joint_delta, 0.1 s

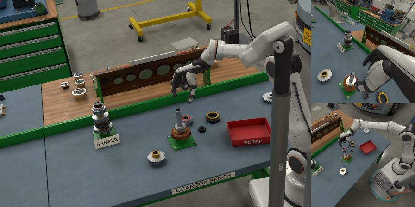R joints -24 18 88 22 52 -42, 605 390 250, -21 26 -94, 78 63 0, 47, tips 21 20 177, 21 113 178, 9 62 105, -14 57 94, -30 56 85. Torso joints 516. Base. Camera -1033 524 1249, 85 0 -53, -8 -99 -12

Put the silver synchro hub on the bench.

R474501525523467504501t500500500i501500500m500500500l500500500 B500500500
